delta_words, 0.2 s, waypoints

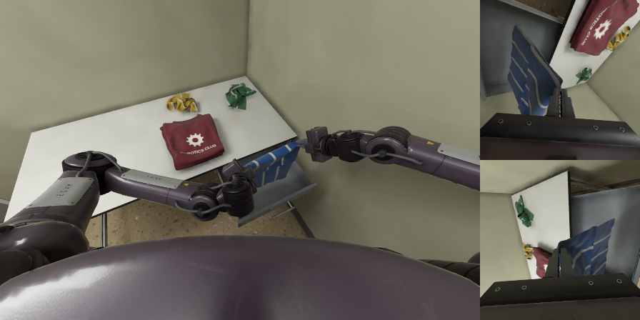R 235 495 393, -31 71 63, 31 70 -64, 2. L 2 496 281, 3 66 75, -61 -59 54, 2. Base. Head 0 57. Camera 1566, 0 84 54, 100 0 0

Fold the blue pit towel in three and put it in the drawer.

R right 10 down 13 near 12 tipnear 1 open 2 L right 10 down 12 near 12 tipnear 1 close 2 B500500500
